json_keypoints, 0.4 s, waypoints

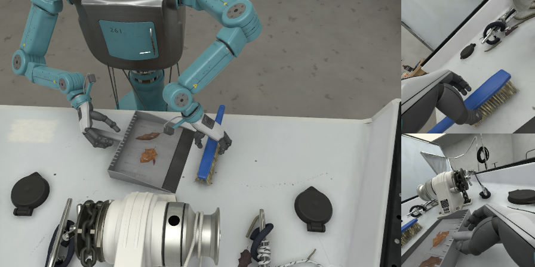R 552 -3 854, 21 84 -50, 97 -25 0, 38, tips 15 21 125, 21 73 126, 4 73 125. L 590 316 866, 0 0 -100, -22 -98 0, 51, tips 15 -14 124, 21 -80 126, 4 -80 125. Camera 1185 303 1795, -57 -2 -82, -5 100 1
{"right": {"points": [526.5, -104.2, 914.3, 524.1, 3.8, 854.6, 579.9, -10.4, 854.4], "thumb": [14.9, 20.6, 124.8], "index": [21.3, 72.9, 125.7], "middle": [4.2, 73.3, 125.4]}, "left": {"points": [589.4, 315.5, 985.9, 581.8, 280.7, 865.9, 597.2, 350.4, 865.9], "thumb": [15.3, -13.8, 124.4], "index": [21.1, -80.2, 125.7], "middle": [3.8, -80.1, 125.3]}}

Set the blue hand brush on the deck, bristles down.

{"right": {"points": [517.4, -121.3, 978.2, 508.9, -14.9, 913.4, 576.1, -32.1, 913.4], "thumb": [14.8, 13.0, 124.9], "index": [21.1, 80.6, 125.7], "middle": [4.1, 80.9, 125.4]}, "left": {"points": [575.1, 326.9, 1049.0, 563.6, 285.9, 929.0, 587.4, 367.9, 929.0], "thumb": [15.3, -5.0, 124.4], "index": [21.1, -88.8, 125.8], "middle": [3.7, -89.0, 125.3]}}
